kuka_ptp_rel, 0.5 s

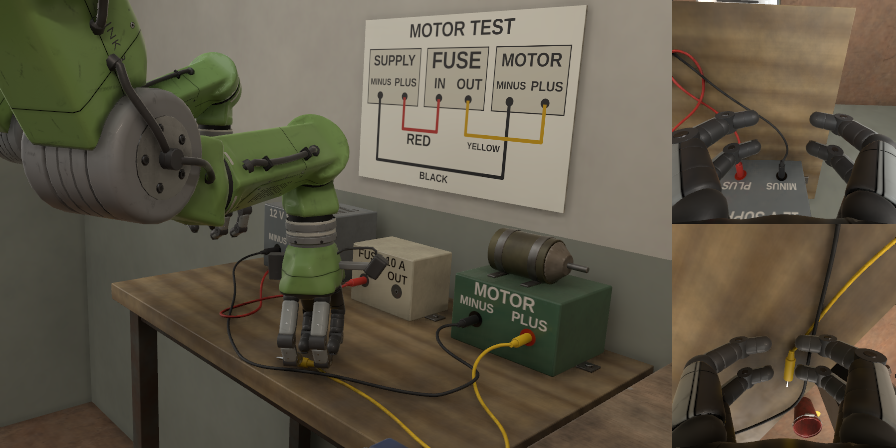R joints -23 -43 61 75 140 112 -50, 343 -102 7, 3 -6 -100, -80 -60 1, 22, tips 18 -19 130, 18 19 131, -18 19 131, -18 -20 130. L joints 11 -23 52 81 54 -141 -46, 421 264 84, 0 0 -100, 0 100 0, 50, tips 18 33 132, 18 -33 132, -18 -33 132, -18 33 132. Torso joints 829. Base. Camera -144 -673 336, 65 73 -21, 75 -66 4

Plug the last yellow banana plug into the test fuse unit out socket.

R: PTP_REL {A1 -0.22, A2 1.52, A3 -1.34, A4 -1.17, A5 0.70, A6 -1.38, A7 0.98}
R: GRIP(22.8)
